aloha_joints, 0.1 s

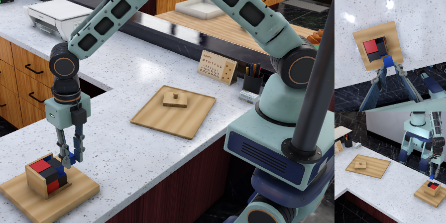R joints -43 48 6 88 -7 45 52, 408 410 147, 0 -1 -100, 1 -100 1, 27. Torso joints 411. Base. Camera -278 881 793, 53 -67 -52, -75 -65 7
[-0.754, 0.832, 0.109, 1.539, -0.123, 0.779, 0.901, 0.19, 0.411, 0.000, 0.000, 0.000]

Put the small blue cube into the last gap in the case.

[-0.769, 0.847, 0.111, 1.509, -0.121, 0.787, 0.912, 0.13, 0.411, 0.000, 0.000, 0.000]
